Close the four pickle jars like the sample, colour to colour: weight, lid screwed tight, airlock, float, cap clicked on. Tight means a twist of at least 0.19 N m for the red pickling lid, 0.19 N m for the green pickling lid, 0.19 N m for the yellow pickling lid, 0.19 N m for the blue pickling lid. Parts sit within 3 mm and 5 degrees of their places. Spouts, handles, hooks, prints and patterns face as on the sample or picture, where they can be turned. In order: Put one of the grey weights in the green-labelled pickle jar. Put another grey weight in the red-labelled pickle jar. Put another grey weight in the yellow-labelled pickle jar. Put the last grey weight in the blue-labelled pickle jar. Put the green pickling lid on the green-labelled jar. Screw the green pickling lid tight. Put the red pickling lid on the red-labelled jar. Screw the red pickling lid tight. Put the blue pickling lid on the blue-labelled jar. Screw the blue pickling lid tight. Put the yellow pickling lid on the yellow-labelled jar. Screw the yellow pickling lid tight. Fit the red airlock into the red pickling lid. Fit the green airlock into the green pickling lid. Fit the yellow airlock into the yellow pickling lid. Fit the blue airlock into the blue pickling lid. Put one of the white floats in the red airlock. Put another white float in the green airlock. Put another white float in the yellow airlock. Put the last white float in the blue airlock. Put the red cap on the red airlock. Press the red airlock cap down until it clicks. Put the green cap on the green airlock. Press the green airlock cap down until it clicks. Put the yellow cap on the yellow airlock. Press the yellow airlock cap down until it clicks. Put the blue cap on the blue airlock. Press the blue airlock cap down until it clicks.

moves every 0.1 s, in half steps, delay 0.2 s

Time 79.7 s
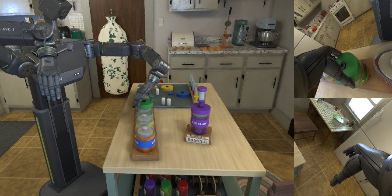C523 R423561421500600500531500405081t513490603i518589604m503590605r489590602l476588586e339514435 L495609500499600500585501552080t512511603i518411604m503414605r489418602l476410584e486556577

L500502504t500495502i500502501m500502500r500501500
L500500504t500501500i500499500m500499500r500499500
L500498504t500501499i500498499m500499499r500499500l500498499
Lt500502499i500498499m500498500r500498500l500497498
L500496502t500503499i500497499m500498500r500497500l500497498
L500496502500494498500t500506497i500494496m500493498r500493500l500495496e500492502
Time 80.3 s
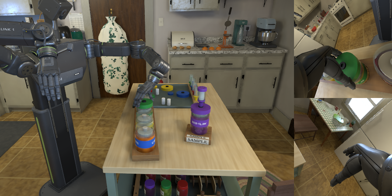C523 R423561421500600500531500405081t513490603i518589604m503590605r489590602l476588586e339514435 L495609500500600500585500552080t512512603i517409604m503413605r489417602l476410584e486556577

L500496502500458498500t501504498i500493496m500493497r500488497l500496497e501484536
L500498502500416498500i500496497r501490497l500499499
L500498504500380500500i500499499l500502502e500466592
L498496504498364500500i500499499
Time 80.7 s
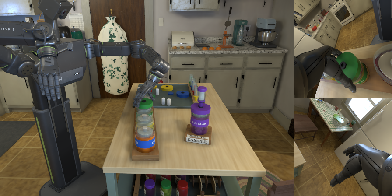C523 R423561421500600500531500405081t513490603i518589604m503590605r489590602l476588586e339514435 L495609500500600500583500556080t512517600i517406602m503407603r489410601l476405580e487555578

L496496502496366500500i500497498m501500500e490428568
L496496500494374502500t500500499i500496497
L496496500494388502500i500497497
L496498500494398502500i500497497e490446502
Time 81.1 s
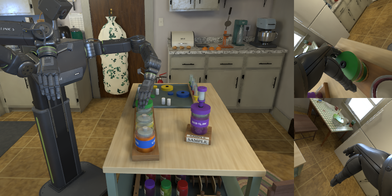C523 R423561421500600500531500405081t513490603i518589604m503590605r489590602l476588586e339514435 L495609500501600503533497594080t513517600i518405602m503404602r490404599l476407582e486548590

L496498500496398502500i500499497e496476494
L498496500498390500500i500499499
L500496498498376498500i500501499
L502494498498364496500
